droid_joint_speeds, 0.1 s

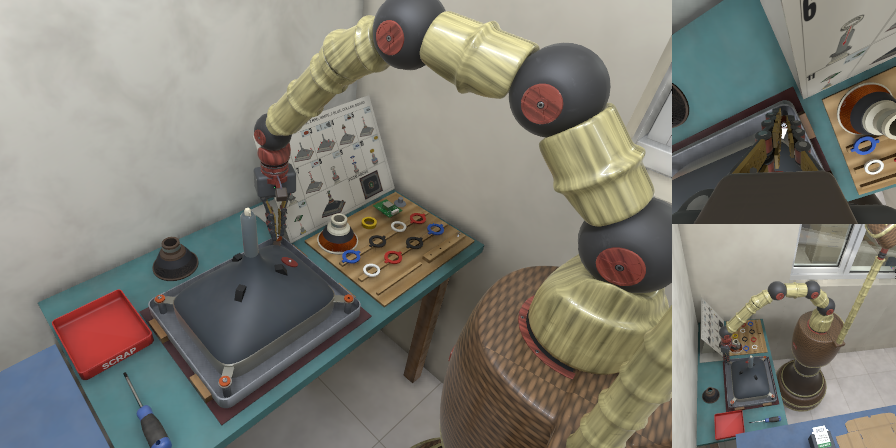R joints 3 44 29 64 0 41 30, 724 -33 72, 0 0 -100, -55 -84 0, 8. Torso joints 227. Base. Camera 81 609 834, 45 -63 -63, -79 -61 5

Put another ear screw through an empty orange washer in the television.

[0.02, -0.05, 0.03, 0.06, 0.01, -0.05, 2.06, 1.00, 0.000, 0.000, 0.000, 0.00]
